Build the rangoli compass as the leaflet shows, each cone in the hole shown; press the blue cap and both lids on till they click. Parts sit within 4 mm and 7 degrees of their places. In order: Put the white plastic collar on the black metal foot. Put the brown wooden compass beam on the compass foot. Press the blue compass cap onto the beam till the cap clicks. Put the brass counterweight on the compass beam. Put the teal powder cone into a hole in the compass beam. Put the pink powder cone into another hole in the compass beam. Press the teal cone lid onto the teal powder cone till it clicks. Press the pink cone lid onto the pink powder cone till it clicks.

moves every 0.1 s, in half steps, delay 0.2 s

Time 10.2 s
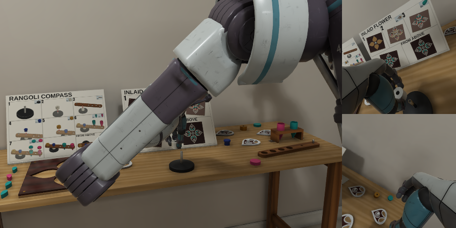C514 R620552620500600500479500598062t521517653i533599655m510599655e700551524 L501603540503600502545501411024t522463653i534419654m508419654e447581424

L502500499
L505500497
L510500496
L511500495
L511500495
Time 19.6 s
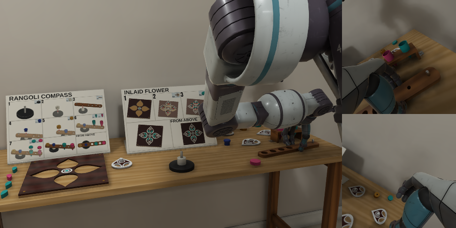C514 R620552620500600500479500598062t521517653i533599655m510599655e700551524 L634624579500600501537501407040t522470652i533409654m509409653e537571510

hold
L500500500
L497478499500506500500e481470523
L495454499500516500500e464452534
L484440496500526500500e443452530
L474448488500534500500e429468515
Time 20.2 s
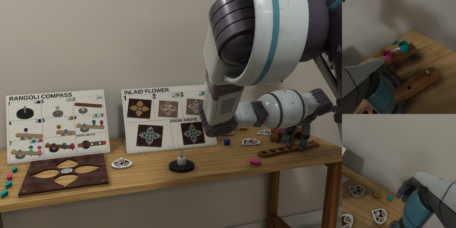C514 R620553620500600500479500598062t521517653i533599655m510599655e700551524 L634623579500600501536501407040t522470652i533410654m509410654e536569512

L463460485500538500500e415474507
L455468483498540501500
L451474481498540501500
L448478480497540499500
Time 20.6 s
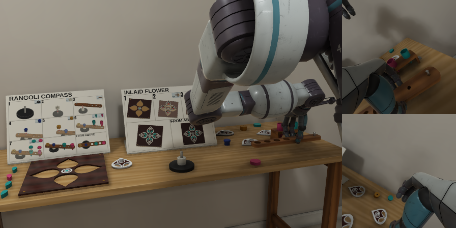C514 R620552620499600500479500598062t521517653i533599655m510599655e700551524 L629613578500600502515502401040t522470652i533410654m509410654e522561516

L448482480497540499500e409492481
L448484480499542498500
L447488478500542500500
L446486481500540500500
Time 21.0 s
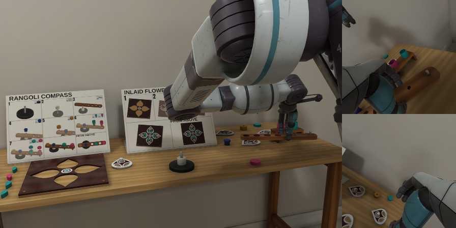C514 R620553620499600500479500598062t521517653i533599655m510599655e700551524 L619608574499600502487502401040t522470652i533410654m509410654e504557515

L445490480497538499500
L448490480497540499500
L447490478497540499500e424460479
L445490480499540498500e426456479
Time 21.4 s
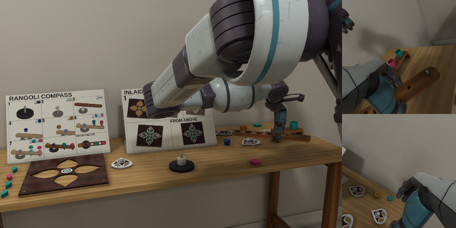C514 R620553620499600500479500598062t521517653i533599655m510599655e700551524 L609606570500600502460502409040t522470652i533410654m509410654e487554510

L445490480499540498500
L445492480497540499500
L446490481498540501500
L448492480498540501500
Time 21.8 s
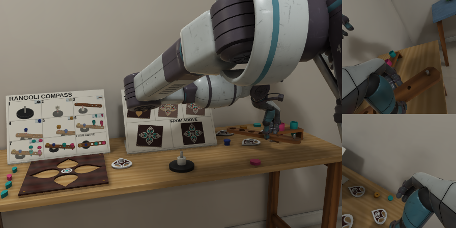C514 R620553620499600500479500598062t521517653i533599655m510599655e700551524 L598605565500600502436501424040t522470652i533410654m509410654e472546506

L448494480497540499500t501475493
L446494481497540499500
L444494481499540498500e457456479
L445494480499540498500e461462479
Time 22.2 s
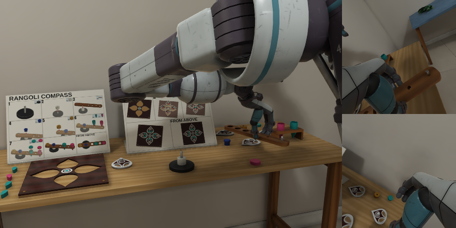C514 R620553620499600500479500598062t521517653i533599655m510599655e700551524 L587603561500600501417500445040t522470652i533410654m509410654e461538502

L446492481498540501500
L448494480498540501500
L448494480498540501500
L447494478497540499500
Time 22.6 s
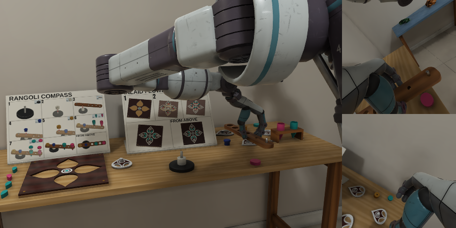C514 R620552620499600500479500598062t521517653i533599655m510599655e700551524 L576602557500600501405501470040t522470652i533410654m509410654e453530497

L445494480497540499500
L446494481498540501500
L446496481498540501500
L448496480498540501500e489492490
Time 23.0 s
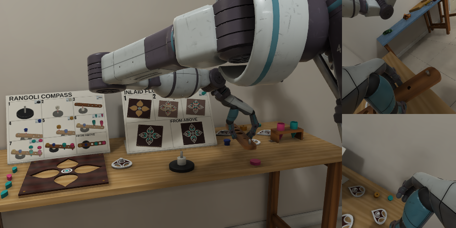C514 R620553620499600500479500598062t521517653i533599655m510599655e700551524 L566601553501600501400501497040t522470652i533410654m509410654e448529493

L447496478498540501500
L446494481498542501500
L445496480497542502500
L448496480498540501500
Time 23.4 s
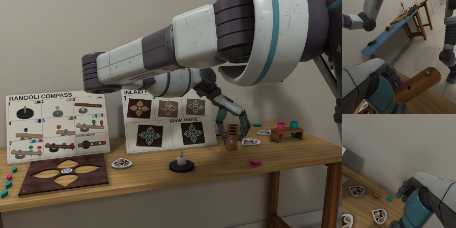C514 R620552620500600500479500598062t521517653i533599655m510599655e700551524 L555600549501600500403501525040t522470652i533410654m509410654e445528490

L448498480499540503500e493488497
L447498478498540501500e495486499
L445498480498540501500
L445500480498540501500
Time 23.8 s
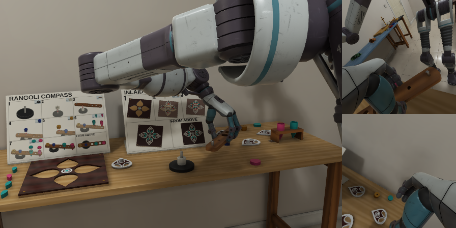C514 R620553620500600500479500598062t521517653i533599655m510599655e700551524 L544600545501600500414501551040t522470652i533410654m509410654e443528488

L445502480499542503500
L448502480499540503500
L448504480498540501500e497490499
L448508480498540501500e496486500
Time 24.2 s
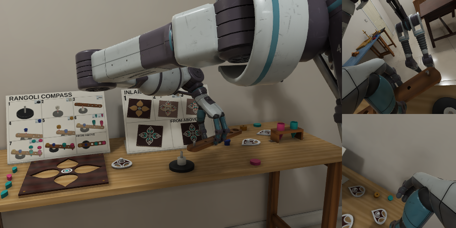C514 R620553620500600500479500598062t521517653i533599655m510599655e700551524 L533600540501600499432501573040t522470652i533410654m509410654e442526486

L448512480498540501500e497478502
L451514481499540503500e497482502
L458514486499534503500e499490503
L471518487498526501500e501502502
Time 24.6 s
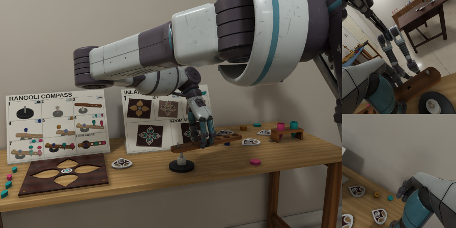C514 R620553620500600500479500598062t521517653i533599655m510599655e700551524 L521602536501600499458502591040t522470652i533410654m509410654e440523486

L485512495498514501500
L495504499
hold
hold
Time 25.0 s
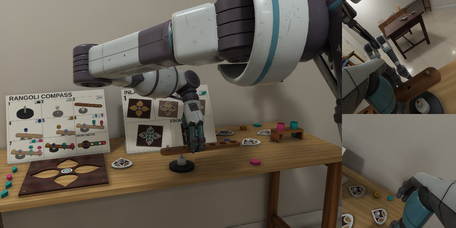C514 R620552620500600500479500598062t521517653i533599655m510599655e700551524 L516604534501600498472502596040t522470652i533410654m509410654e440523486

hold
L498498504
L496500509
L496500512502500499500
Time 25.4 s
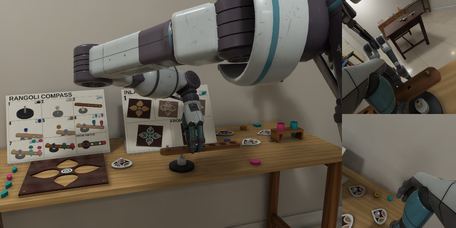C514 R620553620500600500479500598062t521517653i533599655m510599655e700551524 L516605534500600498472502596040t522470652i533410654m509410654e440523486

L497500511
L497498511
L497500511
L497500511502500499500m499513496
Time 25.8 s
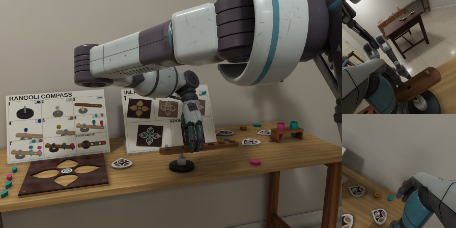C514 R620553620500600500479500598062t521517653i533599655m510599655e700551524 L515605536500600498472502596040t522470652i533410654m509410654e440523486

L497500511
L497500511
L496502509
L495502510502500499500
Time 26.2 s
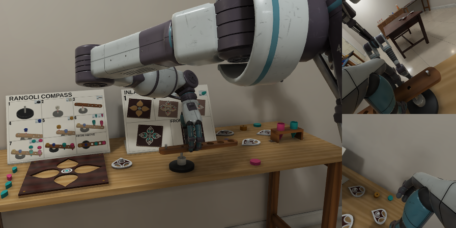C514 R620553620500600500479500598062t521517653i533599655m510599655e700551524 L515605539501600499472501596040t522470652i533410654m509410654e441523487

L495504510
L496506509
L499508505
L499508503
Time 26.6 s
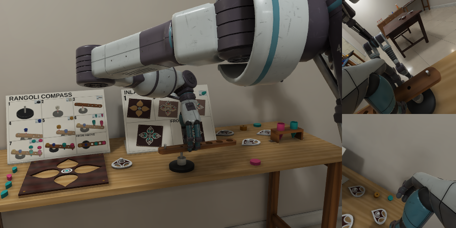C514 R620553620500600500479500598062t521517653i533599655m510599655e700551524 L514605541501600500472501596040t522470652i533410654m509410654e441523487

L501510502
L500512500
L500512500
L500512500
